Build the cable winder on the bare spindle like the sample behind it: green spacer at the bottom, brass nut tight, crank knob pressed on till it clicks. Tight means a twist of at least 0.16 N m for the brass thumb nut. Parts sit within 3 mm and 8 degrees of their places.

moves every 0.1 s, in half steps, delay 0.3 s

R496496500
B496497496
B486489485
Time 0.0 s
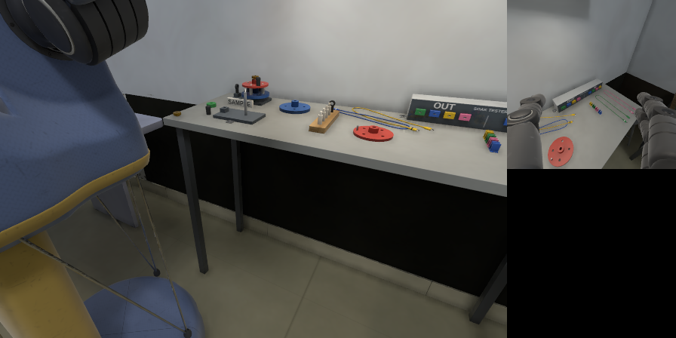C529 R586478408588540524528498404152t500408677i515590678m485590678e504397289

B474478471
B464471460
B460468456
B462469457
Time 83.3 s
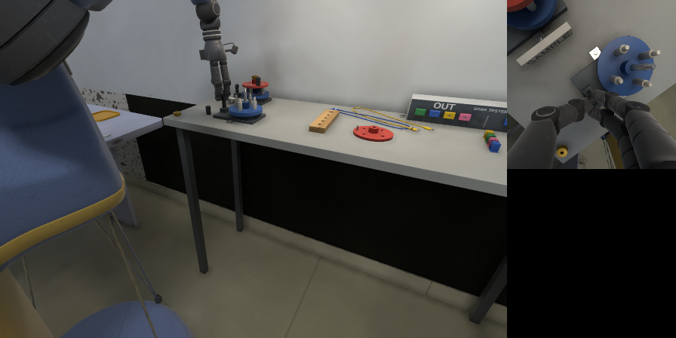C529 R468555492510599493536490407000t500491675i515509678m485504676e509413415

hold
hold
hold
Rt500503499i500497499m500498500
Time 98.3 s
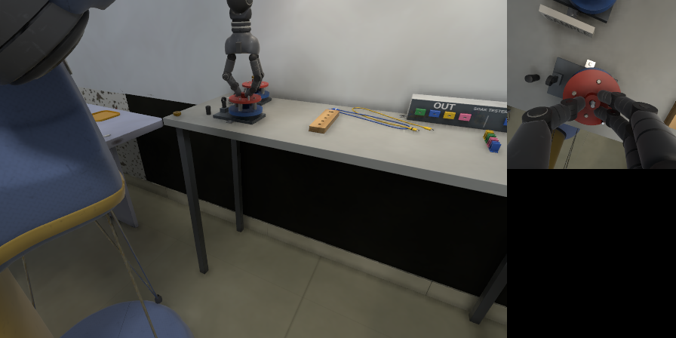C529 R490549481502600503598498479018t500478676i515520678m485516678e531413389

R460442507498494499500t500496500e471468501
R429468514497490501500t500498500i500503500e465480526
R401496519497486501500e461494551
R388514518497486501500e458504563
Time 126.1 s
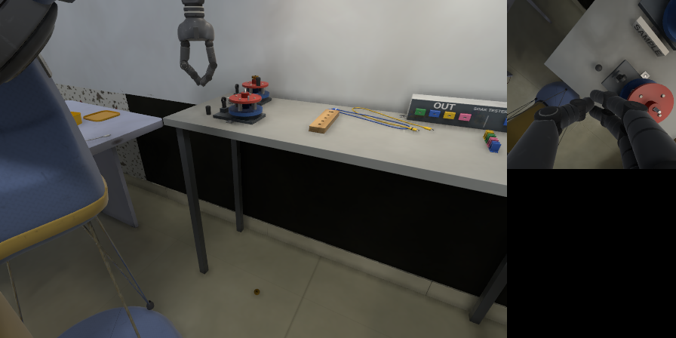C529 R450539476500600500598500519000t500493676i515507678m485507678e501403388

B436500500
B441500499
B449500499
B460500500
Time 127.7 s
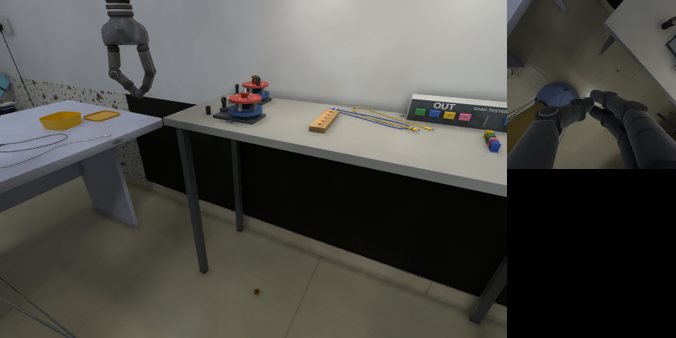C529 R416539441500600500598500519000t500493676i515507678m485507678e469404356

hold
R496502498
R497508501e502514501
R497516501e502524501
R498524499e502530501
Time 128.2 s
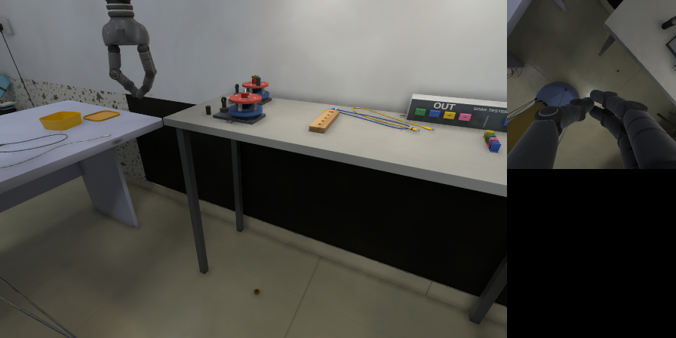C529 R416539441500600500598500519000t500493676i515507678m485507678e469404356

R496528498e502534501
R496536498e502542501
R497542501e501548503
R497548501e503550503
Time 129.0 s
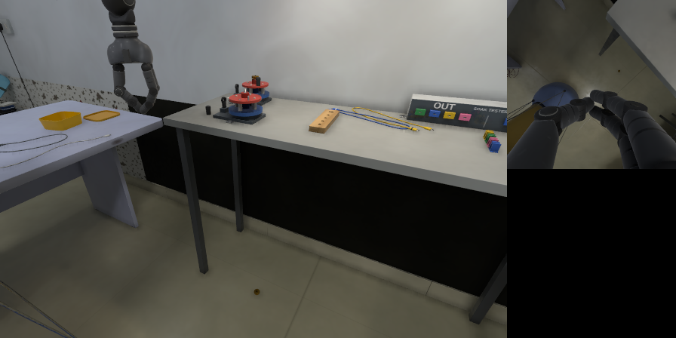C529 R416553441500600500598500519000t500493676i515507678m485507678e470419356

R497538501e502546501
R496540500e502548501
R496542500e502548501
R498544499e502548501
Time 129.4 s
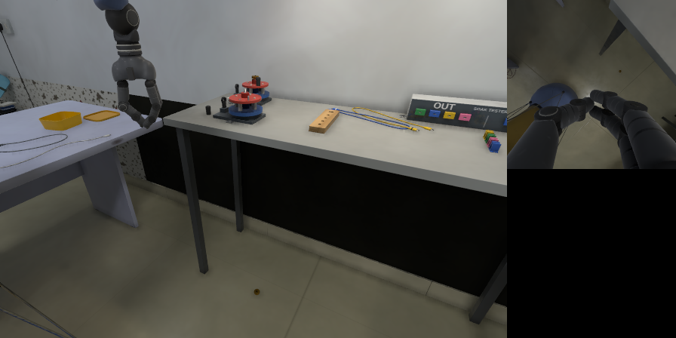C529 R416563441500600500598500519000t500493676i515507678m485507678e470428357

R498544499e504548502
R498540499e504546502
R497538501e502544501
R497542501e501546503
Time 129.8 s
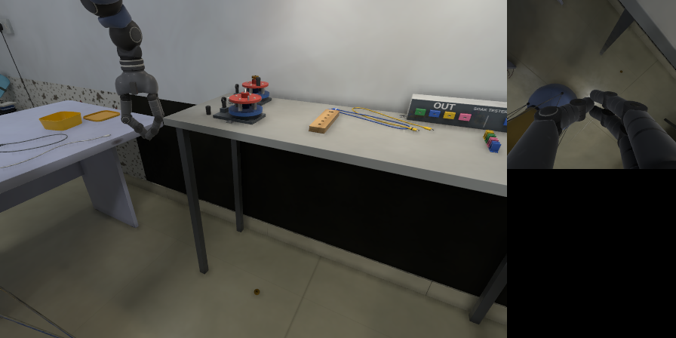C529 R416572441500600500598500519000t500493676i515507678m485507678e470438357

R497542501e501548503
R498540499e502546501
R496538498e502546501
R496542498e504548502
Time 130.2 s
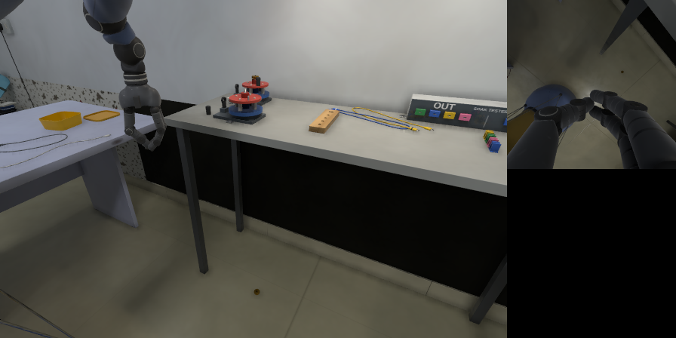C529 R416581441500600500598500519000t500493676i515507678m485507678e470447357

R497544501e501548503
R499544502e501548503
R498542499e502546501
R496540498e502546501
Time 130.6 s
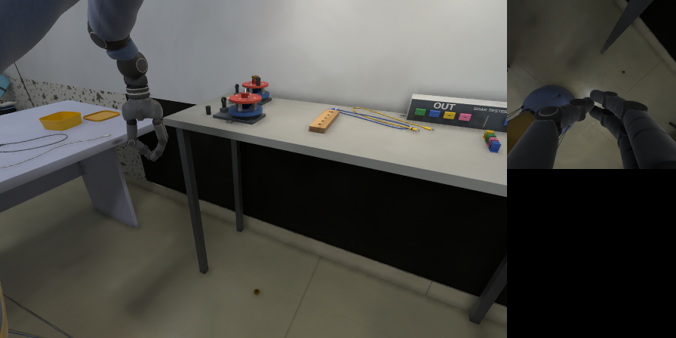C529 R416589441500600500598500519000t500493676i515507678m485507678e470454357

R498542499e502548501
R497544501e504550502
R497542501e502548501
R498544499e501548503
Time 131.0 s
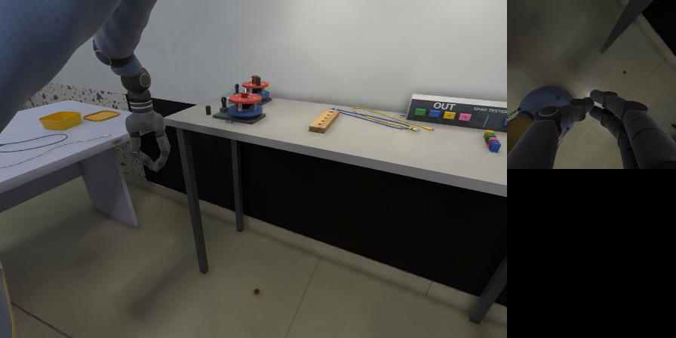C529 R416600441500600500598500519000t500493676i515507678m485507678e470465357

R498542499e502546501
R498540499e504546502
R497538501e504546502
R497540501e502546501
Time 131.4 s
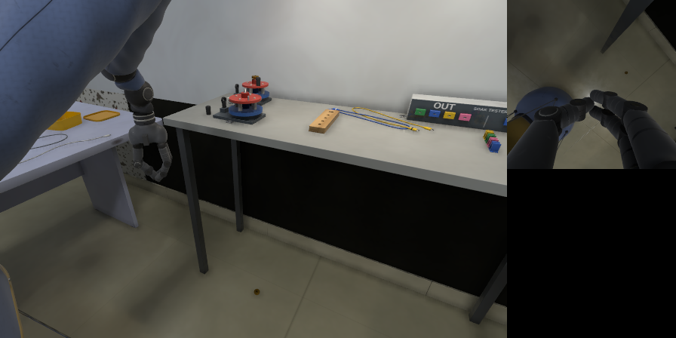C529 R416608441500600500598500519000t500493676i515507678m485507678e470472357

R498542499e502548501
R498542499e502546501
R498542499e502546501
R497544501e501548503
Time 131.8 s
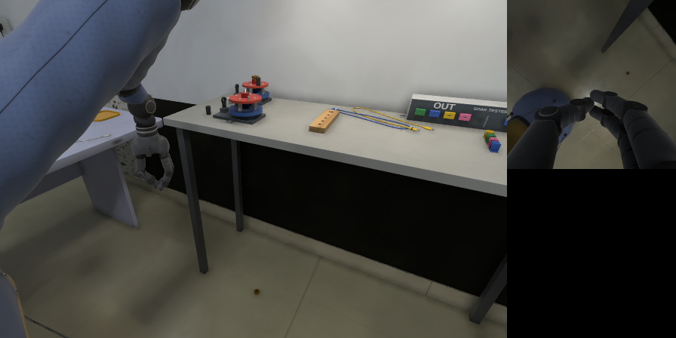C529 R416618441500600500598500519000t500493676i515507678m485507678e470484357

R498544499e503550503
R498540499e502546501
R498536499e501544498
R497534501e499542497
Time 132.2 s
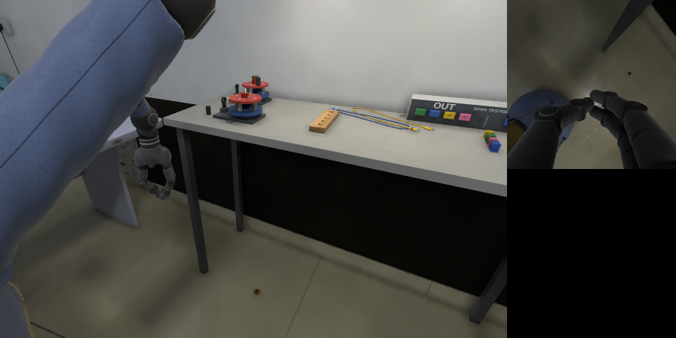C529 R416626441500600500598500519000t500493676i515507678m485507678e470491357

R497530501e499538497
R498522499e501530498
R500516500e504522502
R500510500e503514503
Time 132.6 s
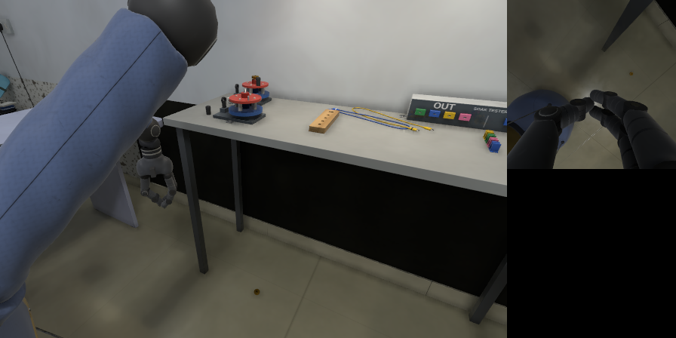C529 R416635441500600500598500519000t500493676i515507678m485507678e469501356

hold
hold
hold
hold
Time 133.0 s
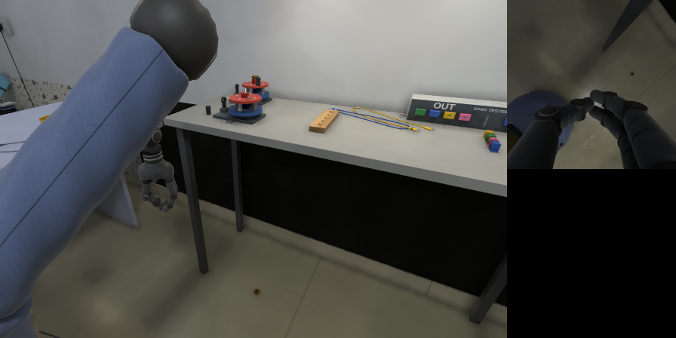C529 R416639441500600500598500519000t500493676i515507678m485507678e469504356

hold
R497498501
hold
hold
hold
hold
hold
hold
hold
hold
hold
hold
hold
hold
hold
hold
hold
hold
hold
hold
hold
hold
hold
R498498499
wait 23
R514542493500508500500i500499500m500499500
R529586488500516500500t500494500i500505500m500505500
R537612485500520500500t500484501i500515500m500515500
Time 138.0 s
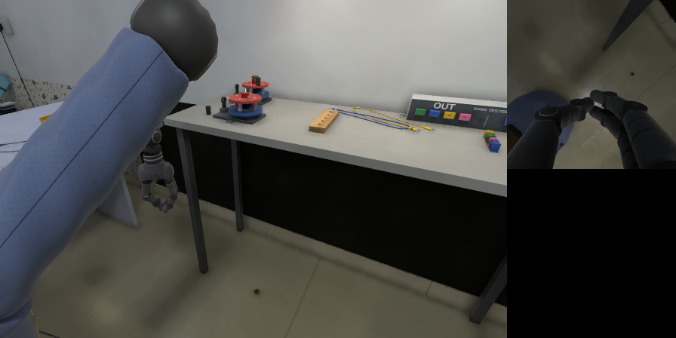C529 R416639441500600500598500519000t500493676i515507678m485507678e469504356

R535608484501520498500t500478501i500521500m500521500e540568523
R536604482501520498500e538568523
R538602486501520498500t500490500e539570521
R541602489500520500500e540574519
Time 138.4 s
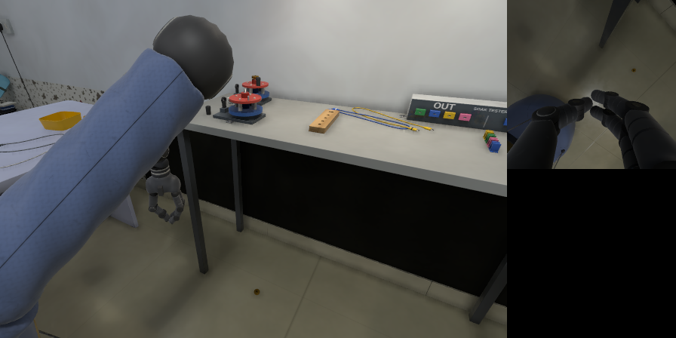C529 R421653440500600500600500510001t500488676i515511678m485511678e476513359

R544600494500520500500i500502500m500502500e537576515
R550594499501520498500e537574511
R556590502501520498500e533570509
R560586508503520499500
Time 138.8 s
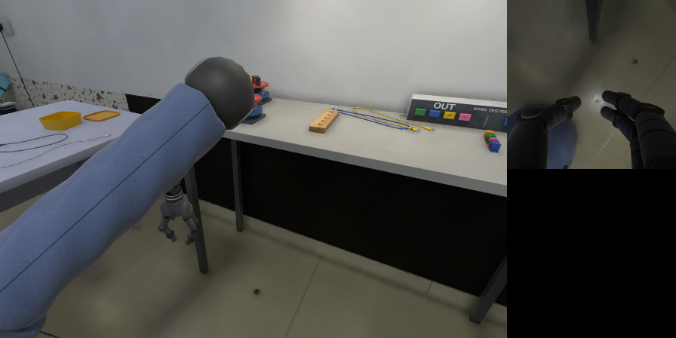C529 R431678437500600499600500493035t500470677i515528678m485528678e485531365

R564582514503520499500
R570578520501520498500e539590499
R574574525501520498500e544600493
R579572529501520498500e535590495
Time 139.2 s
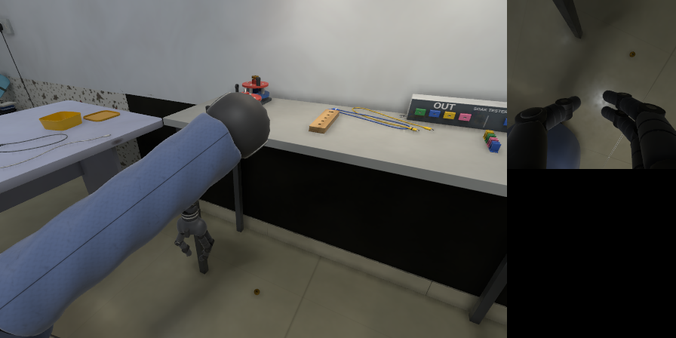C529 R443698438500600500598500479036t500470677i515529678m485529678e492546366

R582568532501520498500e525580497
R582566537501520498500e530596491
R585566536503522499500e525594493
R587566534501522498500e513578501
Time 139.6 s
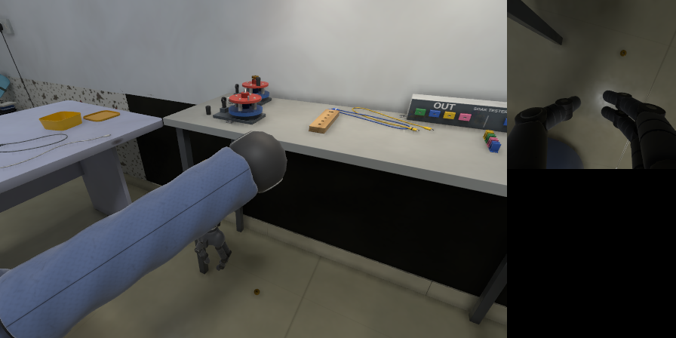C529 R457712442500600499594500466036t500470677i515529678m485529678e498560365

R585564536502520496500
R584566537502520496500
R582566537503520499500
R575564533503518499500e495580511
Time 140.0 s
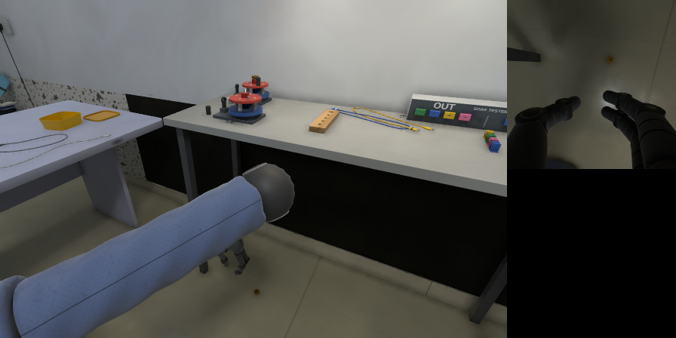C529 R477728451499600499587500451036t500470677i515529678m485529678e502581365

R565564527502516496500e493590506
R542564518502510496500
R522562509
R507562505
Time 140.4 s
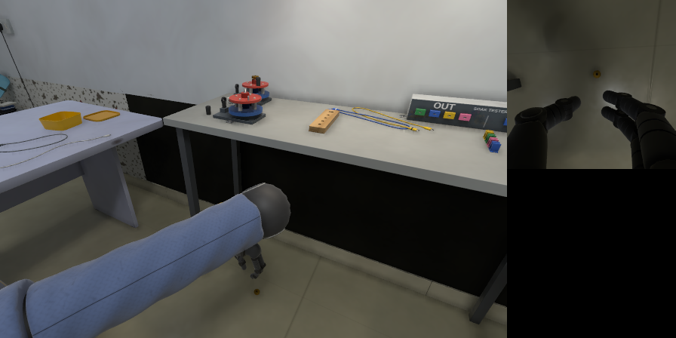C529 R492741457499600499580500440036t500470677i515529678m485529678e501592367

R499558502
R497536501503502499500
hold
hold
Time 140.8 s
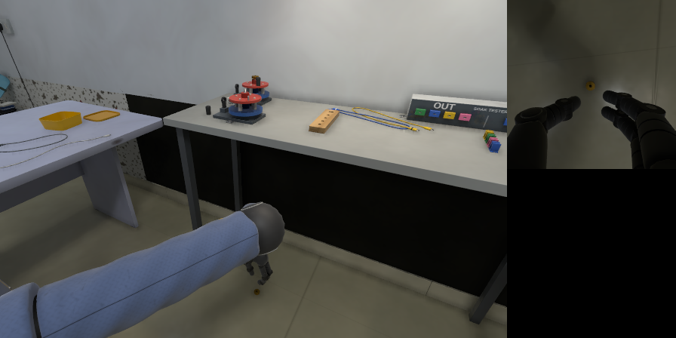C529 R498755459500600499577500437036t500470677i515529678m485529678e499605370

hold
hold
hold
R502496501
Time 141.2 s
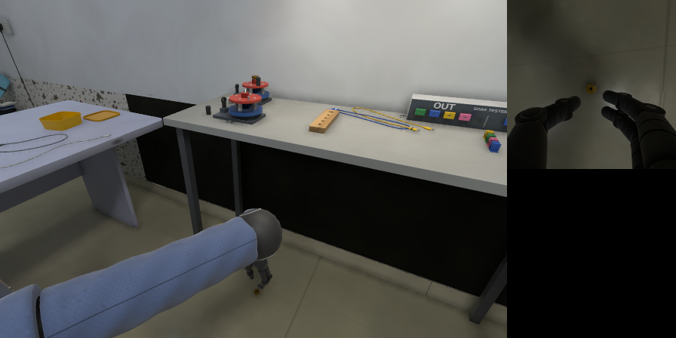C529 R498760460500600500577500436036t500470677i515529678m485529678e498609370

hold
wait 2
R498520499t500503499i500498499m500498499
R497542501498498499500t500511497i500492498m500492498
R496556500t500505499i500497500m500497500
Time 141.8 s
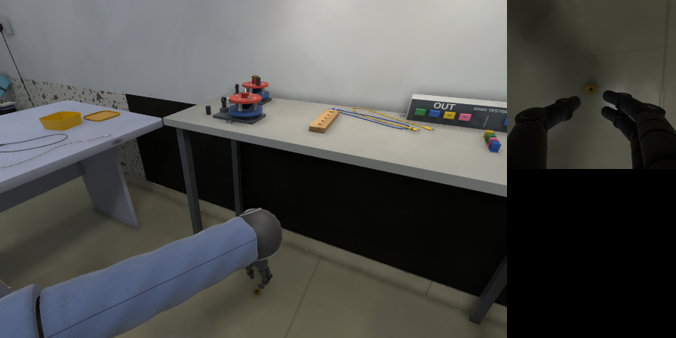C529 R498760460500600500577500436036t500470677i515529678m485529678e498609370

R497552503t500511497i500491498m500491498
R498544499t500495501i500503501m500503501
R498534499t500494502m500503501e490544498
R500530500e492548492
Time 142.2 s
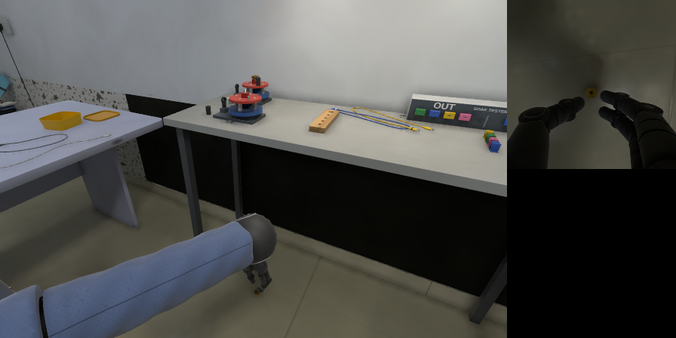C529 R497770460500600499577500437023t500478675i515523677m485523677e494617373

R498530499e489548500
R500516500
hold
hold
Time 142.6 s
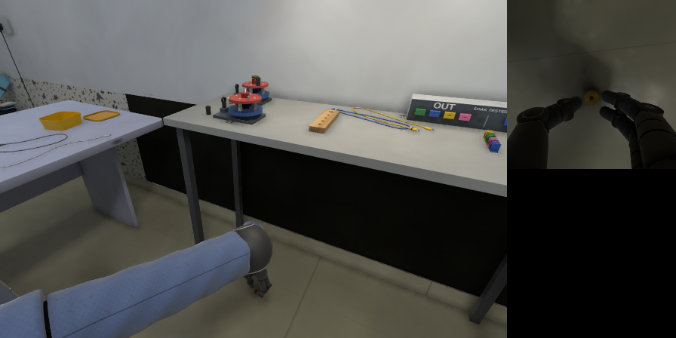C529 R497777460500600500577500437031t500472677i515526678m485526678e493623372

hold
R501504503
R502510505
hold
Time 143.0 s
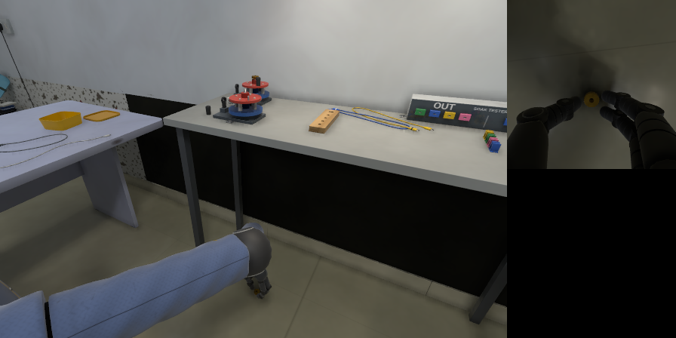C529 R497778460500600500577500437032t500472677i515526678m485526678e492626372

R499500502
hold
hold
Rt500505500i500497500m500496500
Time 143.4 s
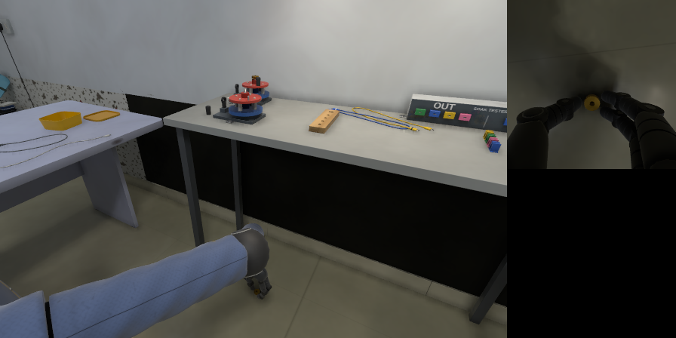C529 R497780461500600500577500437032t500472677i515526678m485526678e491628373

Ri500496500m500495500
Rt500506500m500495500
Rt500505500i500496500m500495500
Rt500505500i500496500m500495500
Rt500501500i500496501m500499500
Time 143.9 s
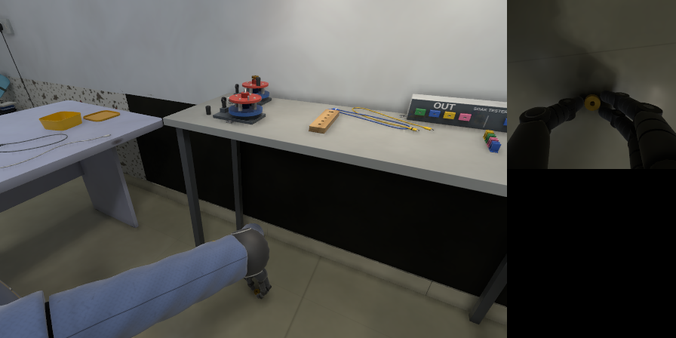C529 R497780461500600500577500437024t500477677i515523678m485522678e491628373

Ri500496500
Rt500505498i500498499m500496498
Rt500513495i500494497m500490497
Rt500517494i500492497m500488496
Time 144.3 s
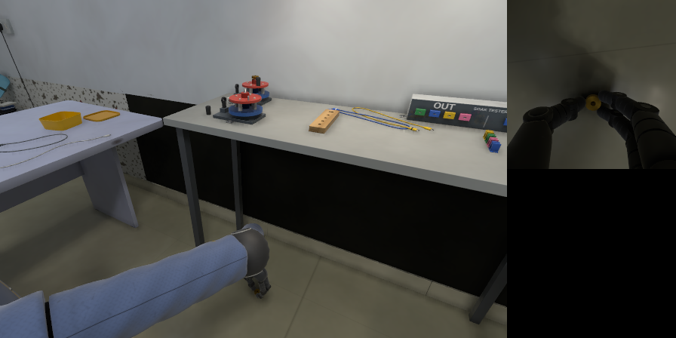C529 R497780461500600500577500437020t500478677i515520678m485521679e491628373

Rt500515494i500491497
Rt500513495m500488496
Rm500487496
Rt500513495
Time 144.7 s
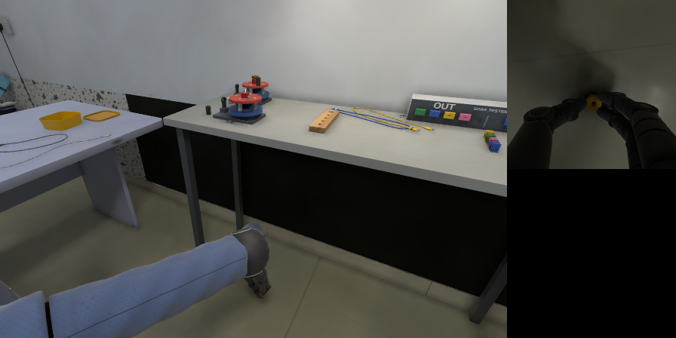C529 R497780461500600500577500437016t500481676i515519677m485520678e491628373

hold
R500494500t500514494i500491496m500486495
R500484500
R500468500t500515494i500490497
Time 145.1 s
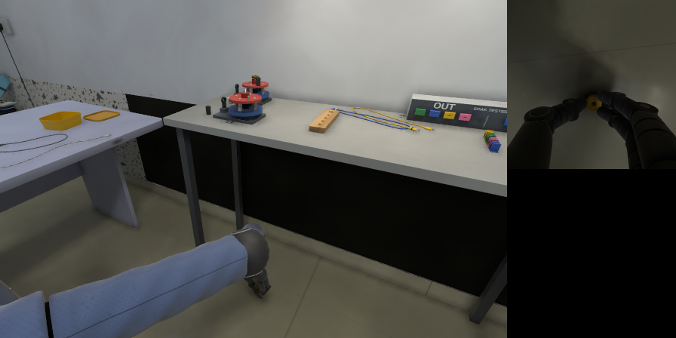C529 R497780461500600500577500437016t500482676i515519677m485520678e491628373

R500440500m500485495
R500416500
R500404500t500516493i500489496m500484494
R498402499t500518492i500488495m500483493
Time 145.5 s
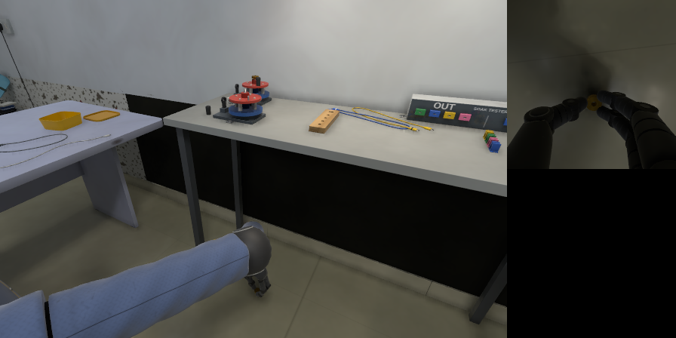C529 R497776461500600500577500437015t500482676i515519677m485520678e492625373

R490406494499498502500
R480408485499494502500
R462414477499488502500
R450418468497482501500
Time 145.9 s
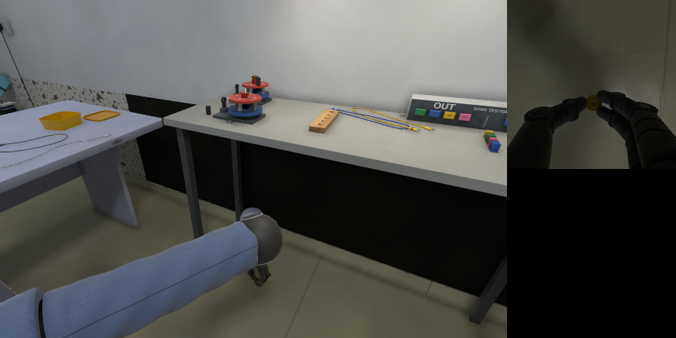C529 R497755460501600500578500437015t500482676i515518677m485520678e500609368

R435424458497478501500
R429426453499476502500
R423428450499476502500
R421428450497476501500
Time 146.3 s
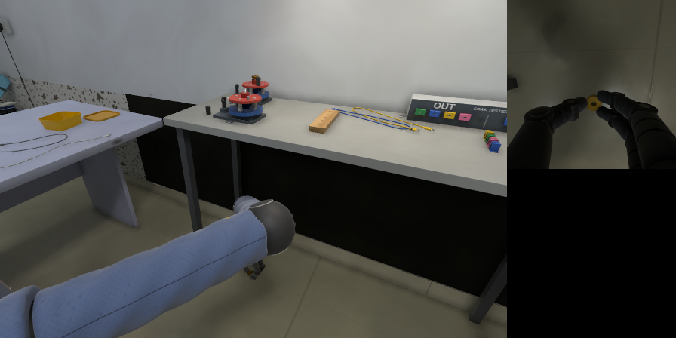C529 R489740455500600500583500445015t500482676i515518677m485520678e504598363

R421428450497474501500
R423428450499474502500
R426428449499474502500e501448487
R428426455497476501500e497442492
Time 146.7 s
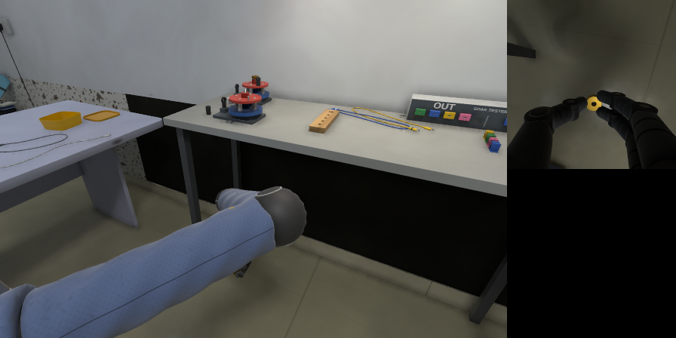C529 R473725444501600500592499460015t500482676i515518677m485520678e508586357

R432420461497476501500
R439416464499476502500
R446412469499476502500
R452408475497478501500
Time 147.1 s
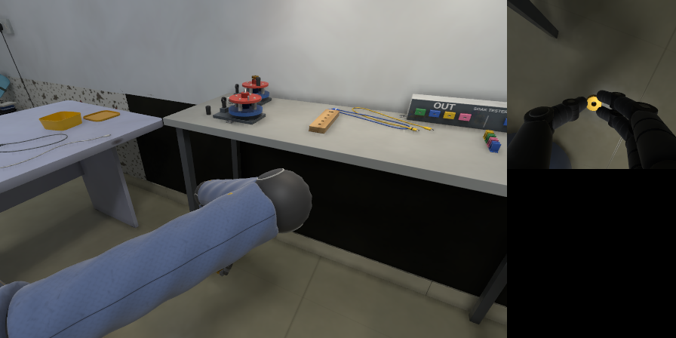C529 R457708433501600501598499479015t500482676i515518677m485520678e508570353

R458402482497480501500
R467400486497480501500e486430486
R473394491497480501500e486428481
R477390497497480501500e484428480
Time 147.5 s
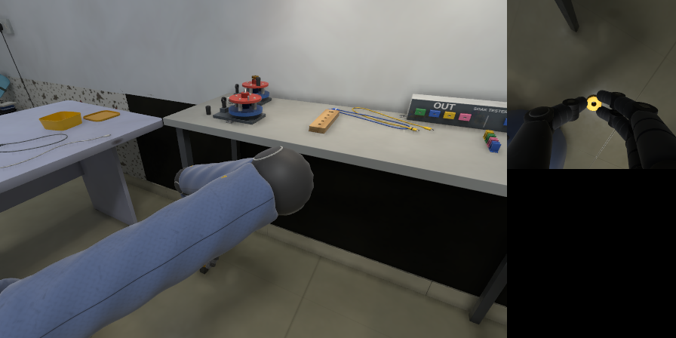C529 R448692428501600501600499494015t500482676i515518677m485520678e508560350

R484386502499482502500e485430474
R488386504499482502500e480428474
R490384504497482501500
R488384504498482499500
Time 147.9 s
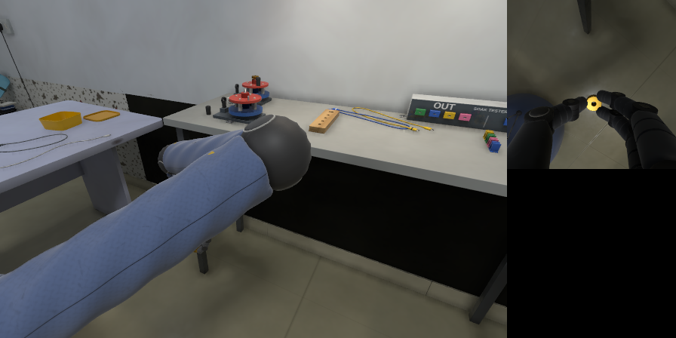C529 R442667426500600501600500509015t500482676i515518677m485520678e504541345

R487384505500482500500
R490392504500484500500
R493432501498490499500
R496474500
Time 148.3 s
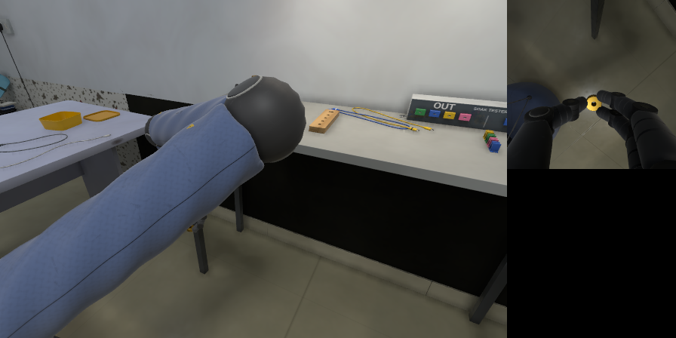C529 R440643427500600501597500522015t500482676i515518677m485520678e499526339

hold
R499498502
hold
hold
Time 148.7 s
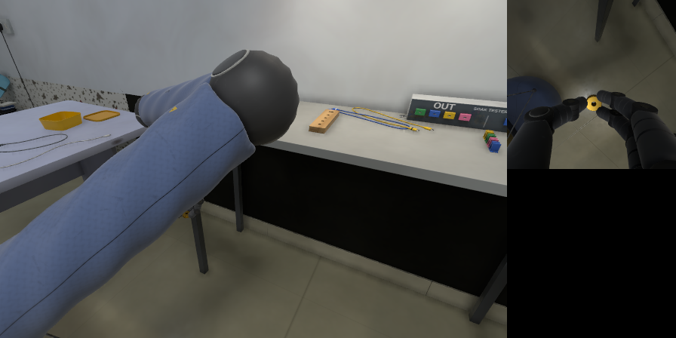C529 R439635427500600500596500527015t500482676i515518677m485520678e497521337

hold
R497500501
hold
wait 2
R498496499
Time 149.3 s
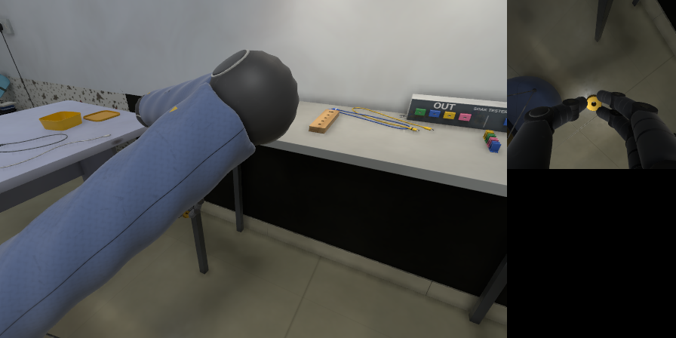C529 R439635427500600500596500527015t500482676i515518677m485520678e496521338

R498490499e499492497
R498484499e499486497
R497476501e503480499
R497472501t500517493m500483493e504476500
R498466499e503470499
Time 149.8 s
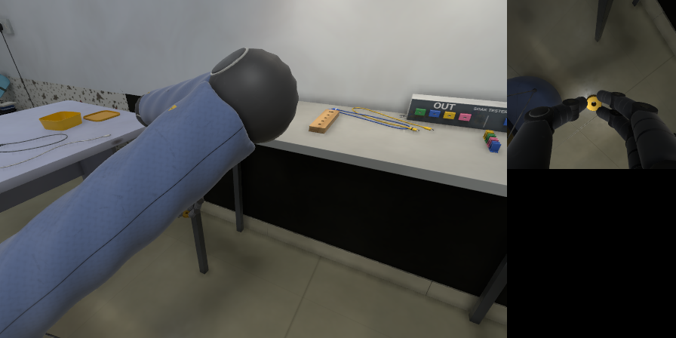C529 R439634427500600500596500526015t500482676i515518677m485520678e496520337

R498460499e503466499
R497452501e503460499
R497446501e501456498
R498448499e502458496
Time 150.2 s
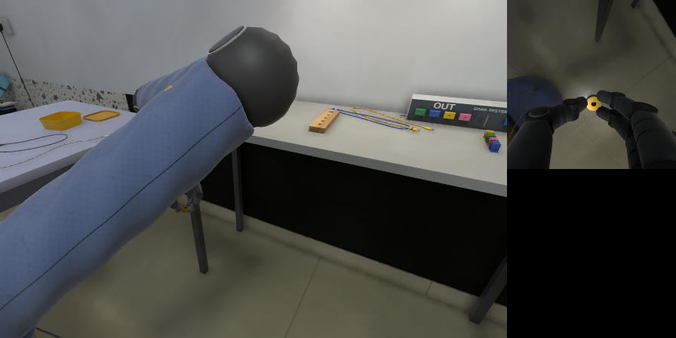C529 R439628427500600500596500527014t500482676i515518677m485519678e496515337

R500454500e503462497
R500456500e503462499
R497456501e502460501
R496454500e502460501
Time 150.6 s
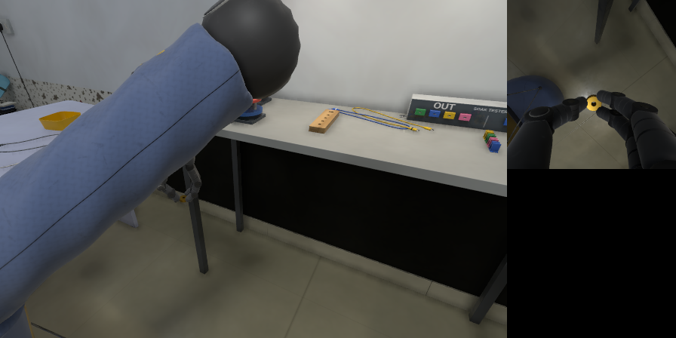C529 R439616427500600500596500527014t500482676i515518677m485519678e496503337

R498456499e503462499
R498458499e503464499
R498460499e504464500
R497456501e504462500
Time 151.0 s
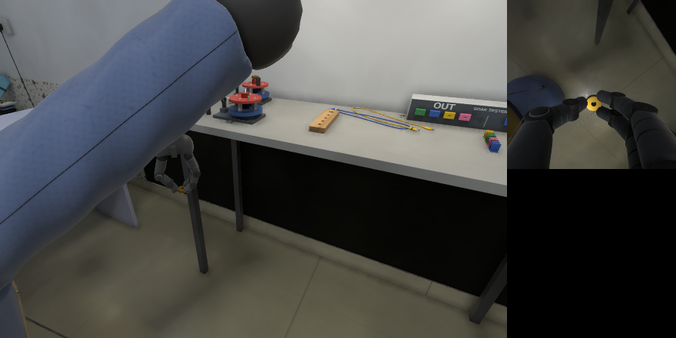C529 R439609427500600500596500527014t500482676i515518677m485519678e496496337

R497456501e503460499
R498456499e503462499
R498458499e504462500
R498454499e504460500
